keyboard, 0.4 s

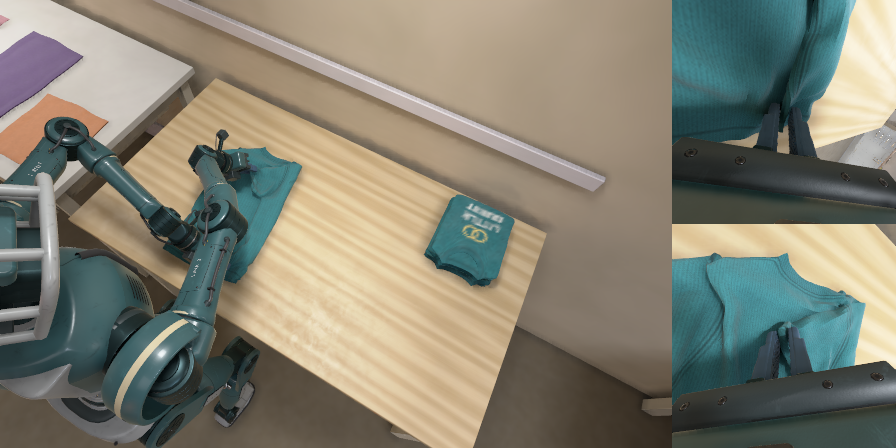R -243 1009 720, 45 79 41, 87 -50 1, 13. L -288 1018 395, 53 82 -22, 76 -58 -31, 13. Base. Camera 1844, 3 89 46, 100 -3 0

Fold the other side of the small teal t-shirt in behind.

R> a1 r5 z12 L> a6 r8 w3 z9
